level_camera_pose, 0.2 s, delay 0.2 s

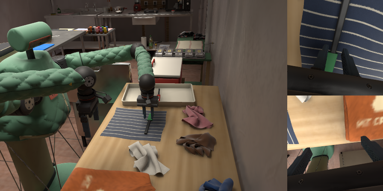R -231 529 783, 0 100 0, -9 0 -100, 110. L -3 695 1099, 0 100 0, -98 0 19, 30. Base. Camera 746, -2 46 89, 100 4 0
R442632446500600500491500400110 L499674525500600500402500519030 B500500500

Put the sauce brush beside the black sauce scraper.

L498667538500600500401500517040
